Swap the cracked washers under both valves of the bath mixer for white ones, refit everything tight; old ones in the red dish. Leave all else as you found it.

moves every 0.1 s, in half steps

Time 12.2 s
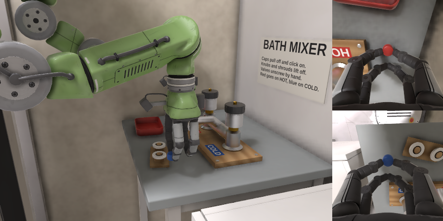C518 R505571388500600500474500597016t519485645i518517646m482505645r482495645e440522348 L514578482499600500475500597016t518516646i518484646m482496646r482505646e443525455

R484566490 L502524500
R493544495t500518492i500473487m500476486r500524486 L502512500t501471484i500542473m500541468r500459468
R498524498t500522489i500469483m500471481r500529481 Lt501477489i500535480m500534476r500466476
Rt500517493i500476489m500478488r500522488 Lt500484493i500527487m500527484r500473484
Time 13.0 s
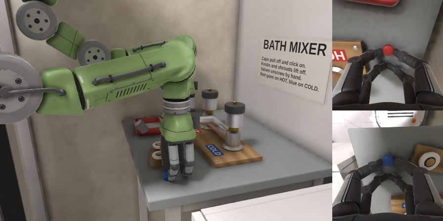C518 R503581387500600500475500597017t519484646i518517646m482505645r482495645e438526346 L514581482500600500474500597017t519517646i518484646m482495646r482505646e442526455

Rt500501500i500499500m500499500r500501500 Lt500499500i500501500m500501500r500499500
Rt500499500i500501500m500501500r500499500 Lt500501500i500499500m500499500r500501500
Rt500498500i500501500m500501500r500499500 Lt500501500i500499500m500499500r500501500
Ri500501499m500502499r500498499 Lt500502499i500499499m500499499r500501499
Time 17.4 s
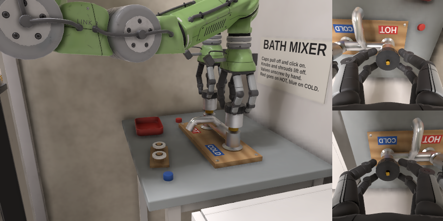C518 R543550417500600500474500597044t519470647i518530647m482530646r482470646e480509375 L533550456500600500474500597043t519530647i518470647m482472647r482530647e458510450

Rt500506500i500494500m500495500r500505500 Lt500495500i500506500m500506500r500495500
Rt500506500i500494500 Lt500495500i500506500m500502500r500495500
Rt500503500i500499500m500501500r500499500 Lt500499499i500502499m500503499r500499499
Rt500514495i500478492m500479493r500521493 Lt500484495i500522492m500524492r500478493
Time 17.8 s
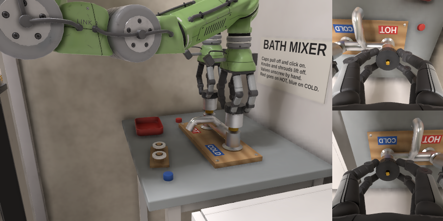C518 R543550417500600500474500597035t519475647i518526647m482528647r482472647e480509375 L533550456500600500474500597036t519526647i518474647m482474647r482527647e458510450

Rt500526489i500463483m500463484r500537484 L500504498t500470487i500541479m500542478r500459480
Rt500527487i500461480m500460481r500539481 Lt500462480i500550467m500552466r500449468
R500496500m500462482r500537482 L498496498i500549468
R500486500t499529486i500458477m500459478r500541478 L498484498r500451469
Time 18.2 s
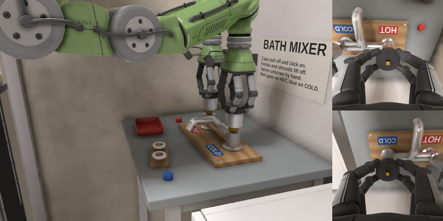C518 R543550417499600500474500597029t520478646i518523646m482524646r482476646e480509375 L533550456500600500474500597029t520523645i518478646m482477646r482524646e458510450

R500466500t499526488i500460479m500461480r500539480e513460508 L500466498t498465481
R498444500t499530485i500456475m500457476r500543476 L498446498
R508442497t499533482i500452470m500453472r500547472 L507438505
R523448493t498534480i500451467m500451469r500549469 L521454517
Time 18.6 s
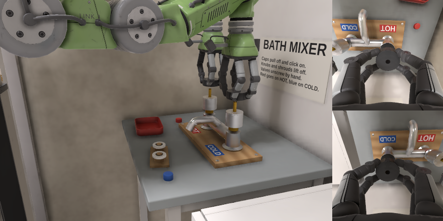C518 R544540417500600500474500597028t520479645i518523646m482524646r482476645e481505375 L534539457501600500474500597029t520523645i518477646m482477646r482524646e459504450

R547484487t498534481i500451468 L537492531
R570526483 L555530544
R578556482e538474509 L564556551e560484523
R570572483 L560570548
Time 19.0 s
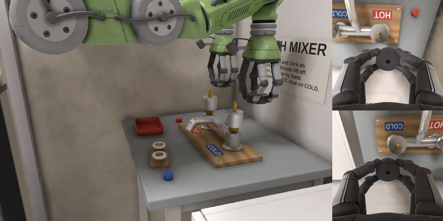C518 R558545413500600500474500597028t520479645i518523646m482524646r482476645e490502377 L546546466499600500474500597029t520523645i518477646m482477646r482524646e469503454

R554584484 L546580538
R540588486 L532586528
R529596490 L523594521
R521600493 L517600516
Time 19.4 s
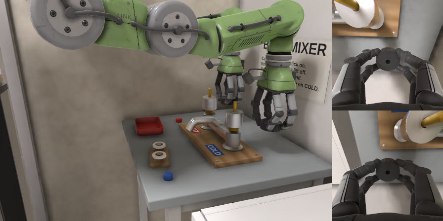C518 R567564411499600500474500597028t520479645i518523646m482524646r482476645e497507377 L552563472499600500474500597029t520523645i518477646m482477646r482524646e476508457

R514596496 L512596510
R508582499 L507586505
R504562499 L504566501
R500540500 L500544500
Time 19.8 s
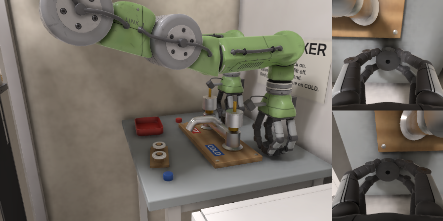C518 R568579411499600500474500597028t520479645i518523646m482524646r482476645e499512377 L554579473499600500474500597029t520523645i518477646m482477646r482524646e478513458

R500522500 L500524500
hold
Li501548469m501549468r501451469
hold
hold
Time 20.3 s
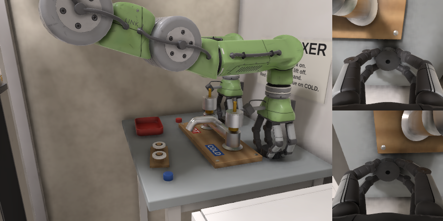C518 R568580410500600500474500597028t520479645i518523646m482524646r482476645e499513377 L553580473500600500474500597029t520523645i518477646m482477646r482524646e478514458

R500510502t499518493i501471488m501472489r501528489 L502510500t499481493i501528489m501529488r501472489
Rt500499500i500499500m500499500r500501500 Lt500501500i500501500m500501500r500499500
Ri500501500m500501500r500499500 Li500499500m500499500r500501500
Rt500499500i500501500m500501500 Lt500501500i500499500m500499500r500501500
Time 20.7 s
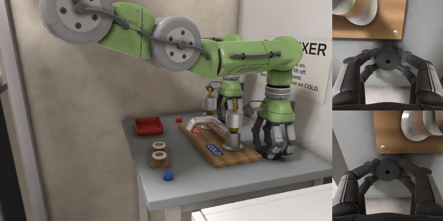C518 R568581411500600500474500597033t520476646i518525646m482526646r482474646e499513377 L554581473500600500474500597034t520525646i518475646m482475647r482526646e478514458

Rt500499500i500501500m500501500r500500499 Lt500501500i500499500m500499500
Rt500498500i500502500m500502500r500499500 Lt500502500i500499500m500499500r500501500
Rt499494500i500506500m500505500r500495500 Lt499505500i500494500m500494500r500505500
R502504500t499493500i500507500m500506500r500494501 Lt499507500i500493500m500493500r500506500
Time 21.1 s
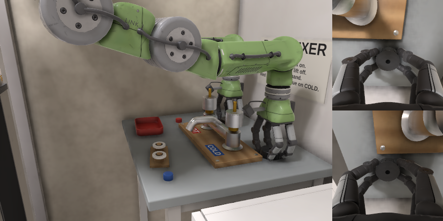C518 R568581411500600500474500597039t520473646i518528647m482529646r482472646e499513377 L553581473500600500474500597039t520528646i518473646m482473646r482528646e478514458

Rt499494501i500505500 Lt499505500m500493500
Rt499498501i500502500m500501501r500499501 Lt499501500i500498500m500494500r500501500
R502490500 L502488498
R502464500i500499500m500499500r500501500 L502464498m500497500
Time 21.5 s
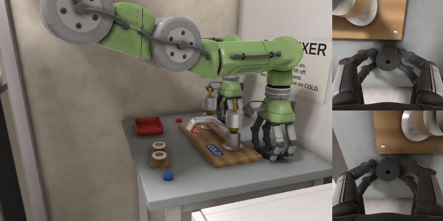C518 R568580411500600500474500597048t518468647i518532647m482532647r482468647e499513377 L553580473500600500474500597048t518532646i518468646m482466646r482532646e478514458

R500438502 L500436500m500501500
R496418503 L498418498m500502500
R488408504 L491410493m500503500
R481402505 L484404486
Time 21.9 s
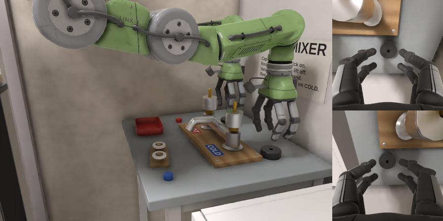C518 R567564411500600500475500597047t518468647i518532647m482532646r482469647e497509377 L553564472500600500474500597048t518532646i518468646m482467646r482532646e476509458

R467406509 L472408476
R451412513 L460416465
R432434518 L445438454
R416462523 L431464444
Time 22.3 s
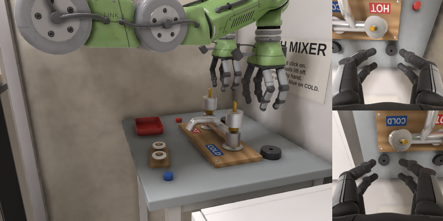C518 R557545413501600500474500597047t518468647i518531647m482532646r482469647e490504376 L545546465501600500474500597048t518531646i518468646m482468646r482532646e469504454

R418500522 L431500444
R436538518 L447534455
R461560512 L469554470
R487564506 L488560488
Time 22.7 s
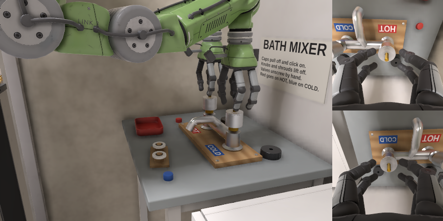C518 R543549417500600500475500597047t518468647i518531647m482532646r482469647e481510375 L533549456501600500474500597048t518532646i518468646m482468646r482532646e458508450

R500552502 L499552496
R500536502 L502536500
R498520500 L500520498
hold
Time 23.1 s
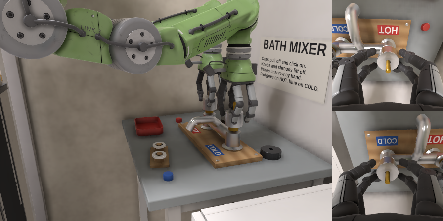C518 R543557417500600500474500597047t518468647i518531647m482532646r482469647e480514375 L534557456500600500474500597048t518532646i518468646m482468646r482532646e457511450

hold
R500504500
L500504500
Rt500505500i500495500m500495500r500505500 Lt500496500i500504500m500505500r500496500
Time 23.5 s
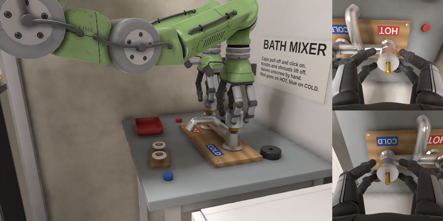C518 R543557417500600500474500597047t518468647i518531647m482532646r482469647e480514375 L533557456500600500474500597048t518531646i518468646m482468646r482532646e457512450

hold
Rt500505500i500495500r500505500 Li500504500r500496500
Rt500505500i500495500m500495500r500505500 Lt500496500i500504500m500504500r500496500
Rt500505500i500495500r500505500 Li500504500m500504500r500496500
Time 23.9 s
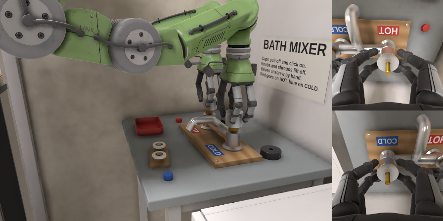C518 R543557417500600500474500597035t518475647i518526646m482526646r482474647e480514374 L533557456500600500474500597039t518527646i518472646m482473646r482527646e457512450

Rt500505500i500495500m500496500r500505500 Lt500496500i500504500m500504500r500496500
Rt500505500i500495500m500496500r500505500 Lt500497500i500504500m500504500r500496500
Rt500502499i500497499m500497499r500504499 Lt500497500i500504500m500504500r500496500
Rt500507497i500489496m500489496r500511496 Lt500497500i500504500m500499500r500501500
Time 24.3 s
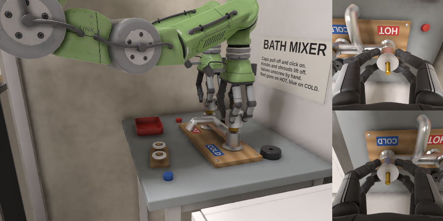C518 R543557417500600500474500597028t518478647i518523647m482524646r482477647e480514374 L533557456500600500474500597030t518523646i518477646m482477647r482524647e457512450

Rt500512495i500482493m500482494r500518493 Lt500501500i500504500m500499500
Rt500514495i500480493m500480493r500520492 Lt500498500i500504499m500506499r500494499
Rr500519493 Lt500493498i500510497m500513497r500488497
Lt500491497i500510496m500513496r500487496
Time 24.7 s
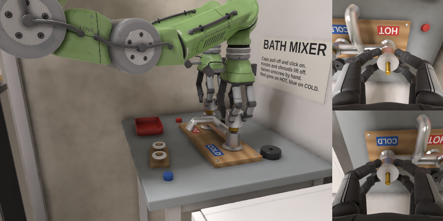C518 R543557417500600500474500597025t519480646i518521646m482522646r482479646e480514374 L533557456500600500474500597027t518522646i518479646m482478646r482523646e457512450

Lt500491497i500512496m500514496r500486496
R500496500 L500494500i500512496
R500480500 L500480500i500513496m500514495r500486496
R500462500 L500460500t500491497e514460502
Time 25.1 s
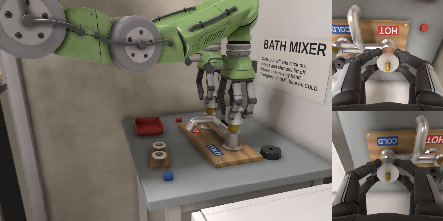C518 R543554417500600500474500597025t519480646i518521646m482522646r482479646e480513375 L533554456500600500474500597026t519521646i518480646m482478646r482523646e457510450

R500444500 L500442498m500515495r500485495
R500434500 L502432498t500490497i500514495m500516495r500484495
R500432500 L500434500
R493446493 L508446497i500515495r500483495
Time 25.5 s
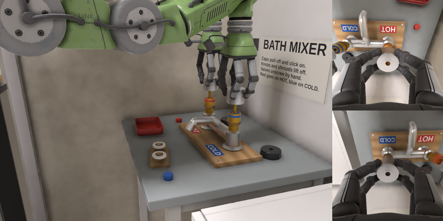C518 R543539417500600500474500597025t519480646i518521646m482522646r482479646e481505375 L533539456500600500474500597025t519521646i518480646m482479646r482523646e458504450

R479468479 L525468492t499489496m500517494r500483494
R462502459 L546496485i500516494
R447530441 L565526478m500518494r500482494
R437554432 L571550477t500488496i500517494m500519493r500481494
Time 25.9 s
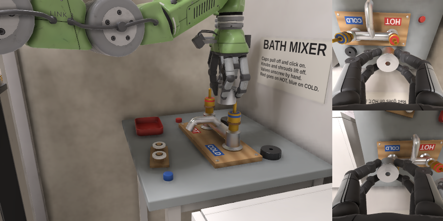C518 R534540407501600500474500597025t519480646i518521646m482522646r482479646e473505369 L544540452499600500474500597025t518521646i518480646m482479646r482522646e467500449

R435568433 L565568478
R438578436 L554580482
R443586442 L543590488
R450592449 L533594491
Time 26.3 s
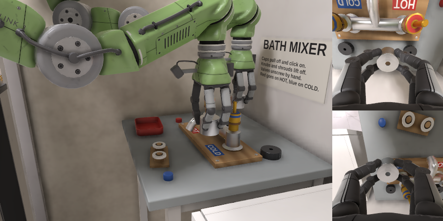C518 R522555394500600501474500597025t519480646i518521646m482522646r482479646e458516358 L554557449499600500474500597025t519521646i518480646m482479646r482522646e477504448

R455598456 L523598494
R466598465 L516594496
R479590479 L510584497
R488570490 L506564499
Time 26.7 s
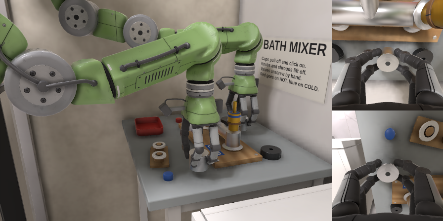C518 R516574388500600500475500597025t519480646i518521646m482522646r482479646e448525353 L557574448499600500474500597025t519521646i518480646m482479646r482522646e481509448

R495544497e500514500 L502542500e502492500
R498522500 L502524500
R498510500
hold
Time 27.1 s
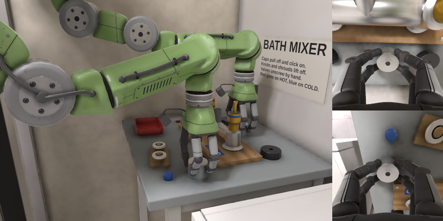C518 R516578388500600500474500597025t519480646i518521646m482522646r482479646e447529352 L557578448500600500474500597025t519521646i518480646m482479646r482522646e481510448

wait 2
Rt500506498i500490497m500490497r500510497 Lt500494498i500509497m500510497r500490497
Rt500499500i500499500m500499500r500501500 Lt500501500i500501500m500501500r500499500
Ri500501500m500501500r500499500 Li500499500m500499500r500501500
R498506500t500499500i500501500m500502500r500499500 Lt500501500i500499500m500499500r500501500
Rt500499500i500502500m500502500r500499500 Lt500502500i500498500m500498500r500502500
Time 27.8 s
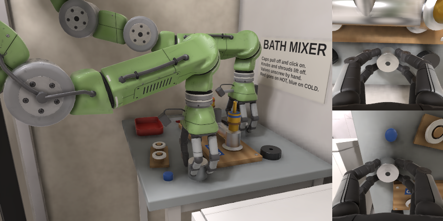C518 R516578388500600500475500597029t519478646i518523646m482525646r482476646e447529352 L557578448500600500474500597029t519523646i518478646m482477646r482524647e481511448

Rt500498500i500502500m500502500r500498500 Lt500503500i500498500m500498500r500502500
Rt500494500i500505500m500505500r500495500 Lt500504500i500496500m500496500r500504500
Lr500503500
Rm500502500 Li500497500
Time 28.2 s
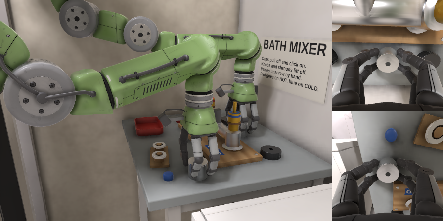C518 R516578388500600500475500597040t519472646i518528646m482529646r482472647e447529352 L557578448500600500474500597037t519527646i518474646m482473647r482528647e481511448

Lt499501500i500498500
R500500500 L502498500i500498500m500499500
R500490500 L502488500
R498478500 L502474500t500501500
R498462500 L500460502e500482500
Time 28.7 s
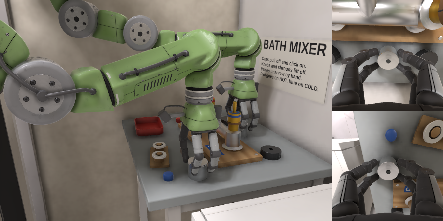C518 R516575388500600500474500597041t519472646i518528646m482529646r482471647e448528352 L557575448500600500474500597040t518528646i518472646m482472647r482528647e480510448

R505446509500512500500 L496440503500508500500
R520432523500532500500 L490420503500524500500
R534424537500554500500 L483408507500546500500
R544422548500572500500e571428542 L471412510500570502500e498464502
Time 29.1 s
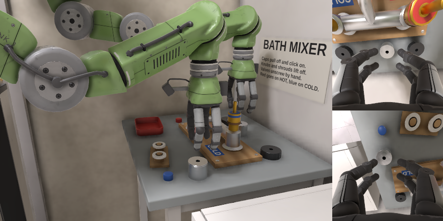C518 R520560392500600500496500600041t519472646i518528646m482529646r482471647e454523356 L555559449501600500491500600041t518528646i518472646m482472647r482528647e478508448

R551426557500582500500 L463426512500586502500
R556432560500588500500 L461442512500592502500
R558444562500590500500 L461460512500594502500
R558458562500592500500 L464468514500592502500
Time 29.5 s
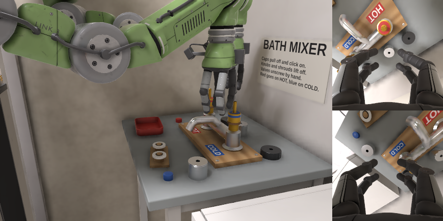C518 R531544404500600500556500583041t519472646i518528646m482529646r482471647e470515366 L547545451501600500553499585041t518528646i518472646m482472647r482528647e472508449

R555486558500588500500 L464480514500592502500
R550518553500580498500e553448541 L463490512500592502500
R541548542502562498500e537470529 L461506510500592502500
R524572529502540498500e523502519 L463522510500592502500e466456505
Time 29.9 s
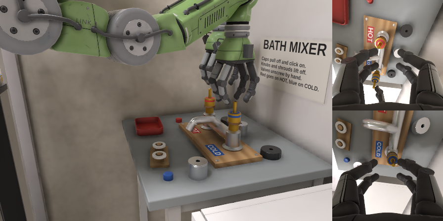C518 R542545415499600499592501539041t519472646i518528646m482529646r482471647e480510374 L539541454501600500594499533041t518528646i518472646m482472647r482528647e466511450

R510574513502520498500e511518508 L467548509500582502500e460448504
R505550505e505500503 L475568508500566500500e470476502
R500534500 L481576505500544500500
R500516500 L492554503500522500500
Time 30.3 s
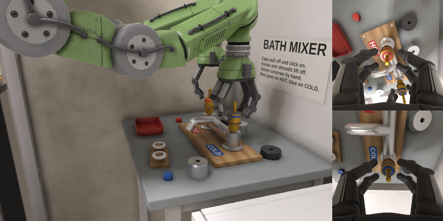C518 R543556417500600500595500530041t519472646i518528646m482529646r482471647e481516375 L533553455500600500599500486041t518528646i518472646m482472647r482528647e458512450

L500530500
hold
hold
R500504500
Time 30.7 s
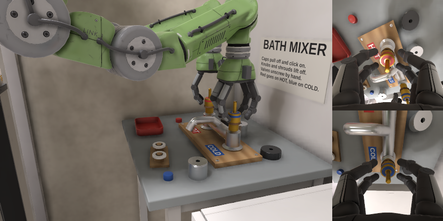C518 R543556417500600500595500530041t519472646i518528646m482529646r482471647e481517375 L533556456500600500598500483041t518528646i518472646m482472647r482528647e457514450

hold
Rt500504500i500495500m500496500r500505500 Lt500496500i500504500m500505500r500495500
L500504500
Rt500504500m500496500r500505500 Li500504500m500505500r500495500
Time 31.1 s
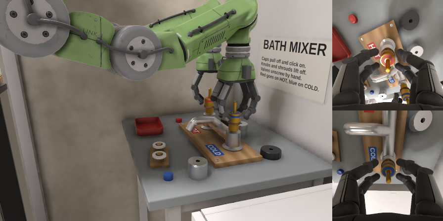C518 R543556417500600500595500530035t519475646i518525646m482526646r482475646e481517375 L533556456500600500598500483035t518525646i518474646m482475647r482525647e457514450

Rt500504500i500496500m500496500r500505500 Lt500496500i500504500m500505500r500495500
Rt500504500i500496500m500496500r500505500 Li500504500m500505500r500495500
Rt500504500i500496500m500496500r500505500 Lt500496500i500504500m500505500r500495500
Rt500504500i500496500m500496500r500505500 Lt500497500i500504500m500505500r500495500
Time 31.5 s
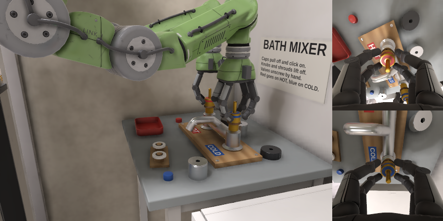C518 R543556417500600500595500530025t519479646i518521646m482522646r482480646e481517375 L533556456500600500598500483027t518521646i518479646m482481647r482520647e457514450

Rt500504500i500496500m500496500r500505500 Lt500497500i500504500m500505500r500495500
Rt500504500i500496500m500496500r500505500 Lt500497501i500504501m500505500r500495500
Rt500504500i500496500m500496500r500505500 Lt500497501i500504501m500505500r500495500
Rt500504500i500495500m500496500r500505500 Lt500496500i500505500m500505500r500495500
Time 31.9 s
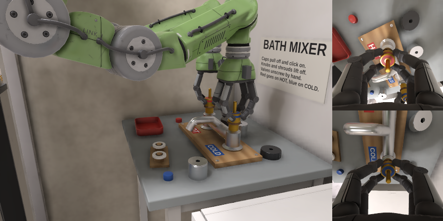C518 R543556417500600500595500530017t519484646i518517647m482517646r482486647e481517375 L533556456500600500598500483019t518518647i518483647m482486647r482514647e457514450

Rt500504500i500501500m500496500r500502500 Lt500495500i500506500m500501500r500495500
Rt500504501i500501500m500501501r500500499 Lt500498499i500503499m500502499r500498499
Rt500502499i500494498m500497499r500506498 Lt500494498i500510496m500510496r500491496
Rt499506497i500485495m500489496r500513495 Lt500490495i500515493m500516493r500485493
Rt499511494i500479491m500481491r500520491 Lt500490496m500514494
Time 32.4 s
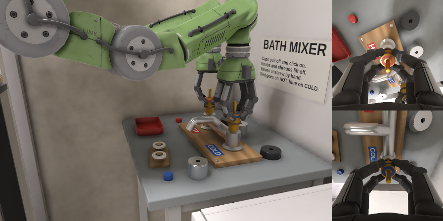C518 R543556417500600500595500530012t519488646i518515646m482515646r482488646e481517375 L533556456500600500599500483013t519515646i518486646m482490646r482511646e457514450

R500504500500486500500t500512494i500479491m500480491r500519491 L500504500500486500500m500511495r500487494
R500504500500460500500i500481492m500482492 L500502500500462500500i500514494
R500502500500430500500 L500502500500436500500
R498502500500406500500m500485494 L500502498500414500500t499491496i500514494m500513494r500487494
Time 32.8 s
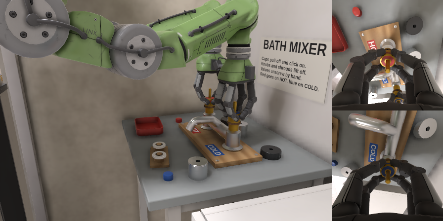C518 R543557417500600500584500555006t520491644i518513646m482510645r482491645e480516375 L533557456500600500600500508009t519513646i518488646m482490646r482509645e457513450

R498502502500392500500t498508496i500481491m500488494 L500500498500400500500t499490496i500515493m500516493r500485493
R496500503500386500500 L500500498500394500500t499489495i500517492m500517492r500483492
R496500501500386500500 L500500498500394500500r500483492
R496500501500386500500e505450503 L498500498502396500500e508466501
